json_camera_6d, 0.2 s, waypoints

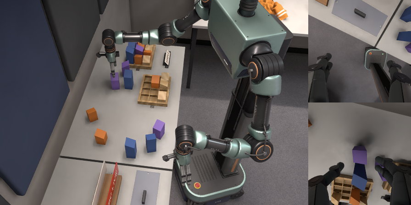R -243 -197 1743, 0 64 77, -12 -76 64, 74, tips 0 -46 145, 12 45 147, -12 45 147. L 114 278 1256, 0 64 77, -26 -74 62, 126, tips 0 75 145, 12 -74 147, -12 -74 147. Base. Camera 1365, 0 -64 -77
{"right": {"position": [-0.243, -0.197, 1.743], "rotation": [-0.993, 0.091, -0.071, -0.115, -0.762, 0.638], "gripper": 0.074, "thumb": [0.000, -0.046, 0.145], "index": [0.012, 0.045, 0.147], "middle": [-0.012, 0.045, 0.147]}, "left": {"position": [0.114, 0.278, 1.256], "rotation": [-0.966, 0.200, -0.163, -0.258, -0.742, 0.619], "gripper": 0.126, "thumb": [0.000, 0.075, 0.145], "index": [0.012, -0.074, 0.147], "middle": [-0.012, -0.074, 0.147]}, "base": [0.000, 0.000, 0.000]}

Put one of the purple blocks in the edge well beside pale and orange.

{"right": {"position": [-0.242, -0.190, 1.750], "rotation": [-0.993, 0.092, -0.072, -0.117, -0.762, 0.637], "gripper": 0.065, "thumb": [0.000, -0.041, 0.145], "index": [0.012, 0.040, 0.147], "middle": [-0.012, 0.040, 0.147]}, "left": {"position": [0.113, 0.278, 1.256], "rotation": [-0.966, 0.200, -0.164, -0.259, -0.742, 0.619], "gripper": 0.126, "thumb": [0.000, 0.075, 0.145], "index": [0.012, -0.074, 0.147], "middle": [-0.012, -0.074, 0.147]}, "base": [0.000, 0.000, 0.000]}
